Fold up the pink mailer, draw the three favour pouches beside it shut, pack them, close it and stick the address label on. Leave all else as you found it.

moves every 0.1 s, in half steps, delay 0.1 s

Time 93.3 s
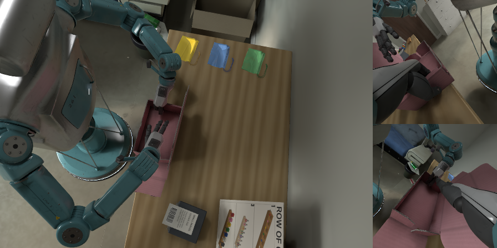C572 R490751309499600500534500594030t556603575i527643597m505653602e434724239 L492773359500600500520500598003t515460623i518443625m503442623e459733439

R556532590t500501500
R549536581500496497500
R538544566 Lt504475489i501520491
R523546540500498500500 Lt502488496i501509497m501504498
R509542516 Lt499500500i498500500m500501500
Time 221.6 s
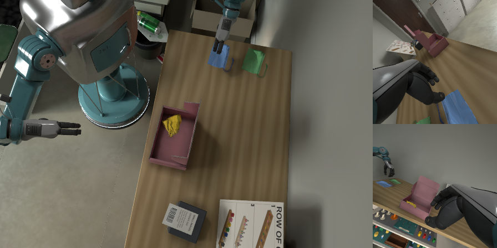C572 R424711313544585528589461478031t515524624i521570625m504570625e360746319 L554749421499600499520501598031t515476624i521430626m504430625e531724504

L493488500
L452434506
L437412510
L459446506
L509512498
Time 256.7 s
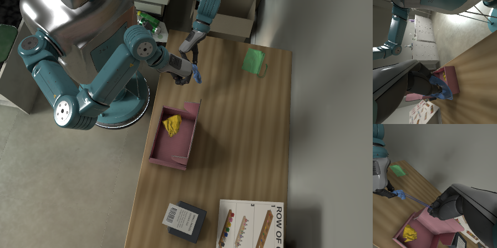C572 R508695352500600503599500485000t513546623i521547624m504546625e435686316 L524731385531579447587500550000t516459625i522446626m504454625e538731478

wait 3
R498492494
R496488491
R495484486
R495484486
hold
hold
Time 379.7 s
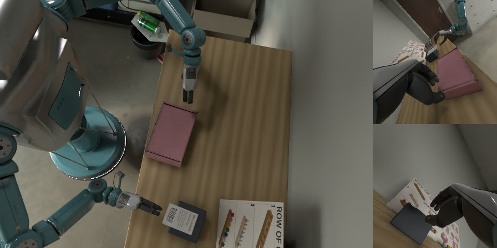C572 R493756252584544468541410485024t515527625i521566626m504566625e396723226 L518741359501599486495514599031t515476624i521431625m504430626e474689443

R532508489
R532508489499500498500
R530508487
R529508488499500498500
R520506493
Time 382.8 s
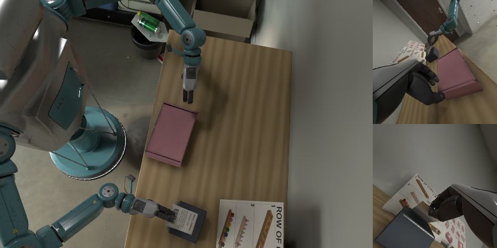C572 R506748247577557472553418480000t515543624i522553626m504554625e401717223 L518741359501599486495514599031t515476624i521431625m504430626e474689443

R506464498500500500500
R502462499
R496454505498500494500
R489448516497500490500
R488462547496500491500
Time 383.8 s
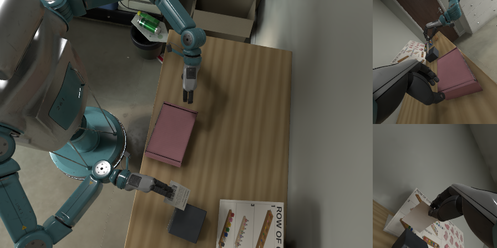C572 R503732268581552471549414483000t515543624i522553626m504554625e407719226 L518741359501599486495514599031t515476624i521431625m504430626e474689443

R486500604500498497500e548548556
R488500603499498498500e547546562
R486502601499498498500e547546568
R486500601499498498500t502513495i498488495m501495498e546542573
R486500604500496497500e544538577
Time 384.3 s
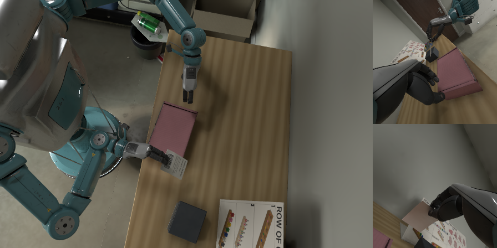C572 R499732295582549472547413484000t515543624i522553626m504554625e420731242 L518741359501599486495514599031t515476624i521431625m504430626e474689443

R486500604499496496500e540534582
R486502601e534532587
R490504596498498497500e520534588
R504516568496498491500e499532564
R518526534495498486500e491522534
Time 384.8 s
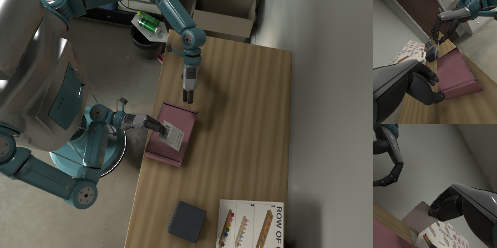C572 R496733321585546474544411486000t515543624i520553625m505554625e429740264 L518741359501599486495514599031t515476624i521431625m504430626e474689443

R517522509497498490500
hold
hold
hold
hold
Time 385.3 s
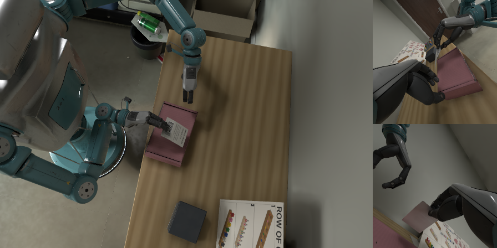C572 R498736324587541473539409488000t515543624i520553625m505554625e427743268 L518741359501599486495514599031t515476624i521431625m504430626e474689443

R502500499
R502500499
hold
R502500499
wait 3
R502512499500500497500
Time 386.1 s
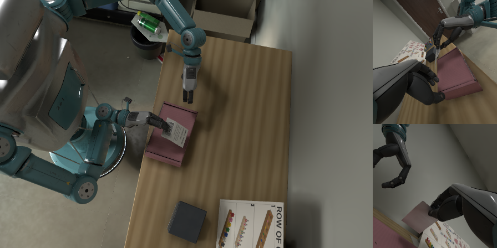C572 R499736323587541473539409488000t515543624i520553625m505554625e427743268 L518741359501599486495514599031t515476624i521431625m504430626e474689443

R503526498
R505534496498500497500
R506532498498500497500
R500532500
R494528502501500502500 L500502493
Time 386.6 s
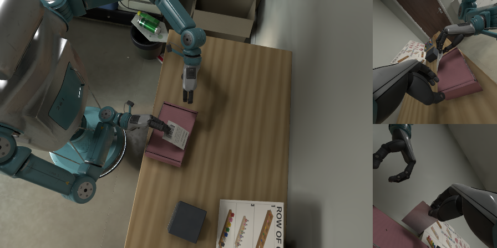C572 R500743323588538473536408489000t515543624i520553625m505554625e426744268 L518741359501599486495514599031t515476624i521431625m504430626e474689443

R490528503502500503500 L495508461503508500500e516496465
R486526505502500506500 L490514424507516500500e531498429
R485528504503500510500 L490518404509522498500e535502408
R487526503504500515500e496506501 L490520402509522498500e529506400
R490526503507500520500e496504501 L490518402509522498500e523506395
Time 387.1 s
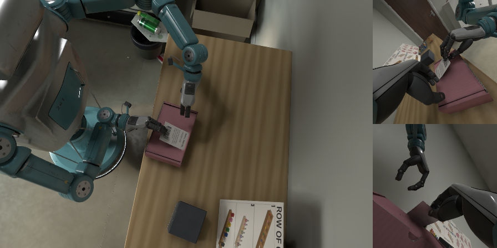C572 R496750324586544474542410487000t515543624i520553625m505554625e423747269 L517744344500600491507509599031t515476624i521431625m504430626e479689431

R492524503507500522500e494502502 L488516401509522498500e515508388
R494518502 L488518401509520498500e506512382
R498506501502500506500 L488520408509518498500e495512385
L489526443504512499500
L493528480
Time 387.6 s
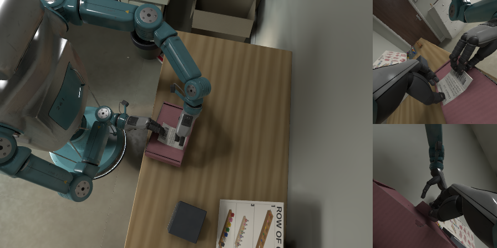C572 R495755324580555475552416484000t515543624i520553625m505554625e422748270 L514749320499600499525501597031t515476624i521431625m504430626e482692402

L494532502
L492530503
L494526502
L498522501
L501518502
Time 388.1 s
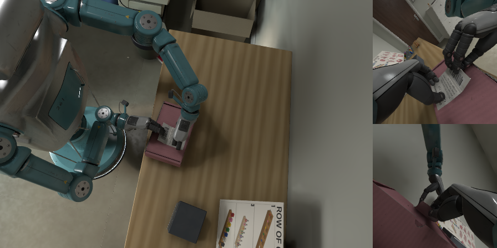C572 R495755324580555476552416484000t515543624i520553625m505554625e422748270 L512757319499600499526502597031t515476624i521431625m504430626e481696399

L500516500
hold
L500512500
hold
Lt499499500
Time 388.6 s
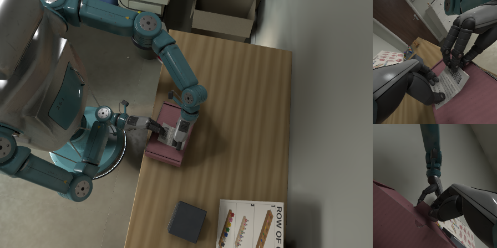C572 R495755324580555475552416484000t515543624i520553625m505554625e422748270 L512758319500600499526501597032t516477624i521431625m504430625e481697398

hold
R502498499t501506498i500494498m500498499
R502496499t501500500i500499500m500499500
R503494498t500499500i500501500m500501500
R504494499t500499500i500502500m500502500
R504494499t500498500i500503500m500503500 Lt498499500
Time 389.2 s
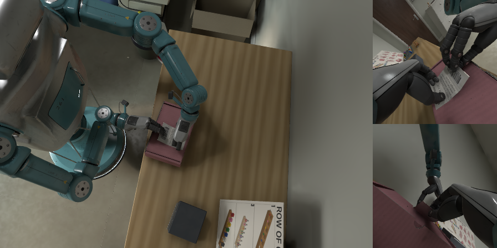C572 R495754324580555476552416484000t515541624i520554626m505554625e422747269 L512758319500600499526501597032t516477624i521431625m504430625e481697398

R503492500t500497500i500503500m500503500 Lm500500499
R500494500t500489500i500508500m500508500
R493496500500496500500t500487500i500508500 Lt498498500
R488498501t500488499i501506499 Lm500500501
R484498502500494500500t500492499i501503500
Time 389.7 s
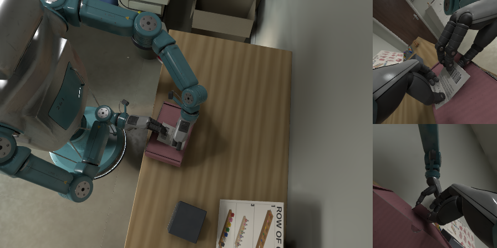C572 R495752324580555476552416484015t515531624i520561626m504562625e422747269 L513758319499600499526501597031t516476624i521431625m504430624e481697398

R482498503
R482498503500494500500t499499499 Lt497501500
R482498503t499501500 Lt497502500m500499500
R482500503500496500500t499502500 Lt497503501
R482498503500494500500t499503501 Lt497504501
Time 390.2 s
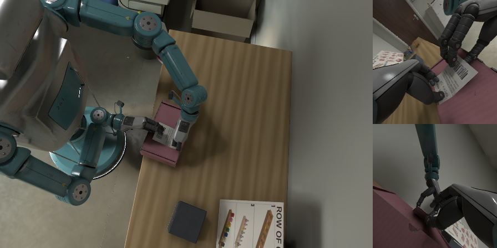C572 R492752324581554479553416487025t516524624i521565626m504564625e420747266 L512758319499600499526502597028t516474624i521431625m504431625e481697398

R482498503500494500500t498503500
R487498503t498503500 Lt497505501
R491500502501498502500t498503500 Lt496505501
Rt500502500 Lt496506501
R502502499
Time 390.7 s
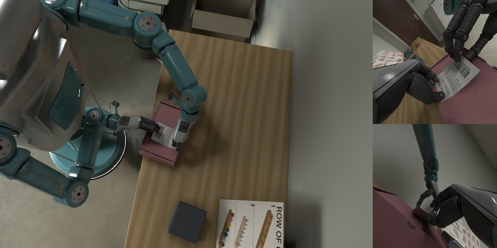C572 R488752325582554482553416489021t514528624i521565626m504564625e419748265 L512758319499600499526501597029t515474624i521431625m504430625e481697398

hold
Lt497506500
Lt497507500
hold
R502502503
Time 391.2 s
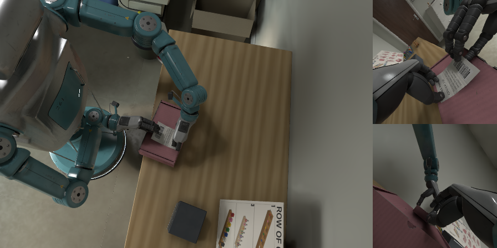C572 R488752325582555483553416488020t515529624i521565626m504564625e419748265 L512758319499600499526501597029t515475624i521431625m504430625e481697398

Lt497507501
Li500499500
R502500499 Lt497507501
hold
R502498496500498500500 Lt497507501
R500490487500486503500e502480460 Lt497508501
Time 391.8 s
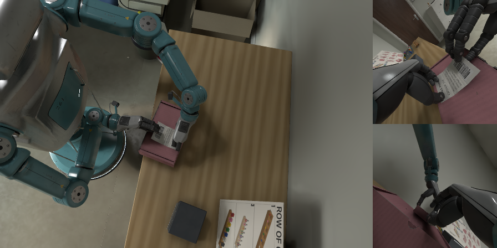C572 R488752325582555483553416488020t515529624i521565626m504564625e419748265 L512758319499600499526502597031t515476624i521430625m504430625e481697398

R498482474499474506500e499462426
R494480456500468510500 Lt497508502
R489484443501468514500
R485484424502474516500
R486484410502482516500e447416394
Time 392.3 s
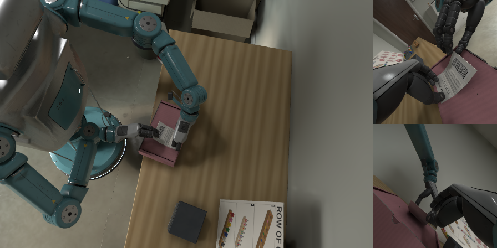C572 R487748318580560500560420501020t515529624i521565626m504564625e416738246 L512758318499600498526502597031t515476625i521430625m504430625e481697398

R492484403501490514500e445412408
R498484401500496513500e443416425
R500484402498500511500e438420439 Lt497508500
R500484402498500511500e436418449
R502482400498500511500
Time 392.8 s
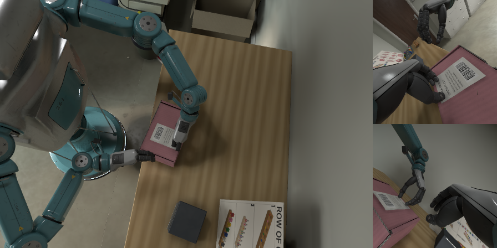C572 R484744293572569507569428506020t515529624i521565626m504564625e401716223 L512758318499600499526501597031t515476625i521430625m504430625e481697398

R502482408500500510500 Lt498508500
R502488440
R501498479500502503500
Lt499505501i500501500
Lt500496500i500504499m500501500
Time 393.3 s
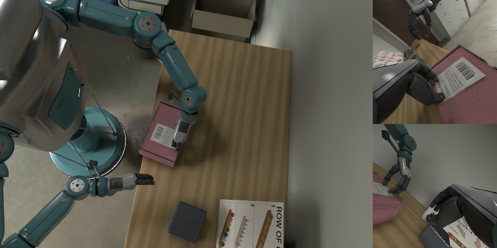C572 R484741275567574506574433506020t515529624i521565626m504564625e389702216 L512758318499600499526501597032t515477624i521430625m504430625e481697398

Lt501490498i500507498m500503499
R487516510500498497500t501505500i500494500m500496500 Lt501488498i500508498m500504499
R461542525500494490500 Lt501491498i500504499
R439562536501490484500m500496500 Lt500496499i500499500m500501500
R433568541502490483500t500502499i500497499m500499500 Lt499502501i500496501m500499501
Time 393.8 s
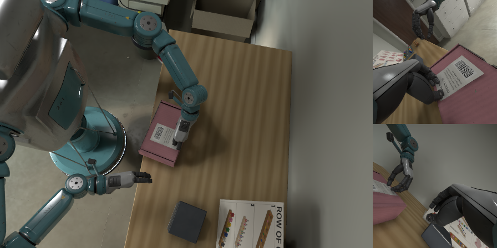C572 R481745278569572507572431507013t515533624i521560626m504561625e388704217 L513758319500600499526501597018t516468622i521438623m504433624e481697398

R434568545504490482500t500507498i500495498m500498499 L498508501t499504501i500496501m500498501
R436568549504490482500t500501500i500499500m499500500 Lt499505501i500497501m500497501
R444562555503488485500t500504499i500497499m500499500e505554524 Lt499506501i500497501
R458552567502484486500t501508497i500494498m500497499
R474542575503482488500t501512496i499492497m500495498 Lt500506502i500497501
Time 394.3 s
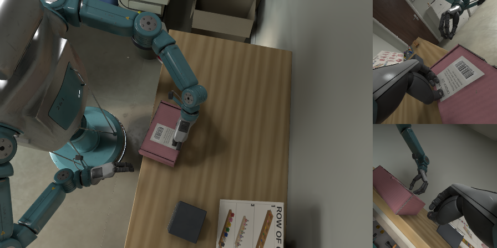C572 R464761290578560516559420511005t515537623i521556625m504559625e385717221 L512758319500600498526502597020t516469622i521435624m504433624e481698398

R488534577503482490500t500497501i500503501m500501500 Li500497501m500498501
R504526575502484493500t500496502i500503501m500502501
R518518569501490494500t500493503i501505502m500502502
R529512561500494497500 Li500498500
R537510552e540532532
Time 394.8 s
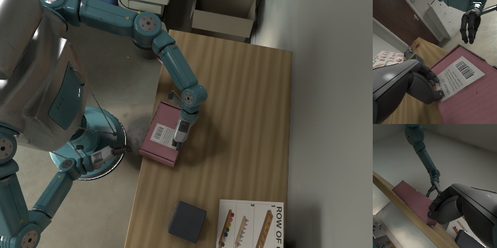C572 R462769310580553528550415517004t515538624i521556625m504558625e391732231 L512758319500600498526502597023t516470623i521433625m504432625e481697398

R541506537
R537502519
R528500507
hold
R504500499
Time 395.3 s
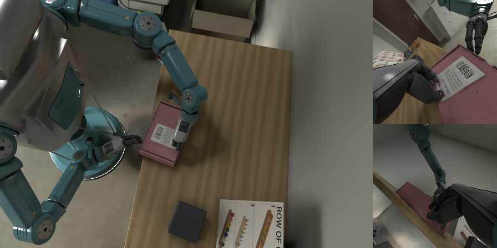C572 R471771318580552529549415518008t515535625i522558626m504558625e399737237 L512758319500600498526502597024t516470623i521431625m504432625e481697398

hold
hold
L494510505
Rm500501500 L482510509500502500500t500505501
L471508512
L467508513501502502500
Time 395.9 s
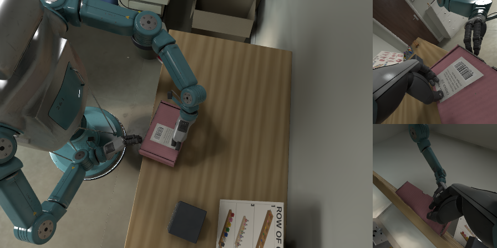C572 R471771318580553529550415518008t515535625i522558626m504558625e399737237 L511758319500600498526502596025t514471623i521431625m504432625e481697400

L466508511501504502500
L466508511
L466508511
L464508512501502502500m500499500
Rm500502501 L467506513t502503500i500499500
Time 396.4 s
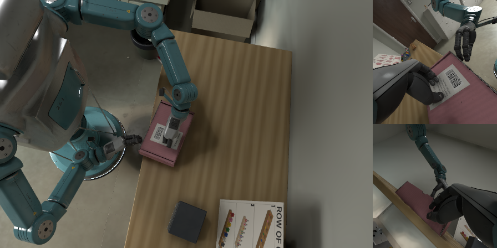C572 R471771318580553529550415518008t515535625i522558626m504558625e399737237 L503758322500600499528501596028t513474624i521431625m504431625e482696407

L467506513498502501500t502503501
L506500498500500500500t503503501
hold
hold
Lt499500500
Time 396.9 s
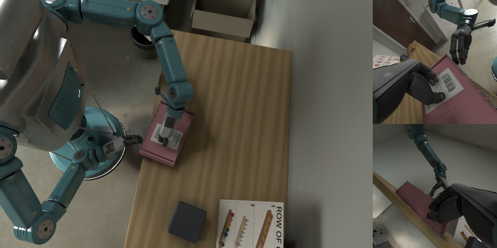C572 R471771318580553529550415518008t515535625i522558626m504559626e399737237 L500758322500600499529501596032t516477625i521430625m504430625e482696409

Rm499500500
Rm500499500 L495502504
R501502502 L470508510500502500500
L448510517498504501500t500499500
R501504502498500501500 L446510518
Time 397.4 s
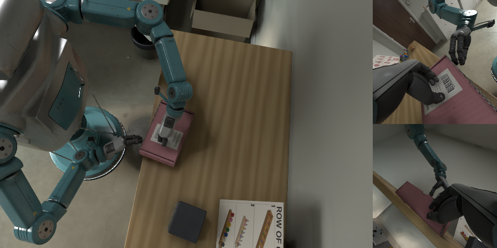C572 R471771318580553529550415518008t515535625i522558626m504558626e399737237 L498758323501600499530501596031t514477624i521430625m504430625e482696410

R503504500 L461508515t503500500
L478508507t504500500
Lt505501500
Rm500501500
L498506501
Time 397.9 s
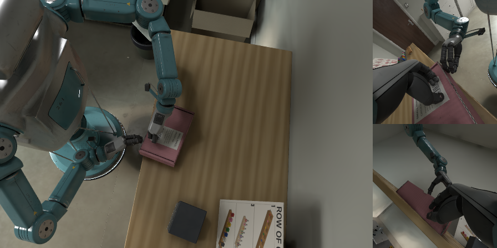C572 R472771319580553528550415518008t515535625i522558626m504558625e399737237 L490759326500600499531501595031t514476624i521430625m504430625e481695415

Lt504501501
L497492500
Rm499501500 L496472501t503503501i500498501m500498501
L501446512498498501500t500508500i500493500m500493500
L511432532496492501500t498510500i500490500m500490500e497460542
R506498498 L524438557491484502500e491466570
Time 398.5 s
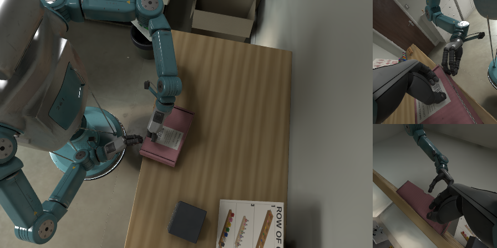C572 R472771318580553528550415518008t515535625i522558626m504558625e399737237 L490753327500600499530501595036t518479625i521428626m504428626e482693417

R518498494m501500500 L533460580488476501500t498504500e479482594
R527498489 L540474595488472501500e469496604
R530496490 L542478598488472501500e460500603
R527498489 L540480598488472501500e454502595
R527496489502498499500 L538478596488472501500e450500589
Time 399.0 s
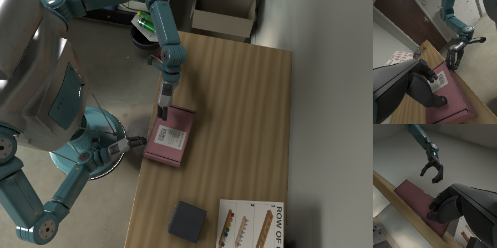C572 R476771317580553528550415518008t515535625i522558626m504558625e401736237 L498742347501599489510511599052t515487625i521420625m504420625e475688441

R506494488 L540478598488472501500e446500581
R473492485 L541480597488472501500e445502572
R451488482 L540478598487472500500e441502568
R447486477 L538478596487472500500e442502559
R452484461500502503500t500495499i500506499m500505500 L530486573491478502500
